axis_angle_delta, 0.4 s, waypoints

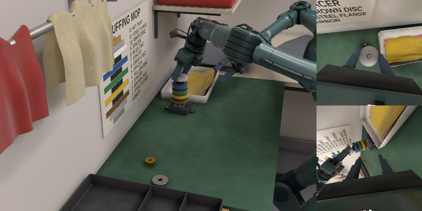R 448 -122 113, 59 66 -46, -31 -35 -89, 50. L 573 4 145, 41 -15 -90, -34 -94 0, 54. Base. Camera 229 1330 700, 28 -85 -44, -95 -30 -1

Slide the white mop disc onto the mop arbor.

left position: 0.0 0.0 -0.5; rotation: 0.06 0.26 0.96 0.3; gripper: 5.2
base: 0.0 0.0 0.0
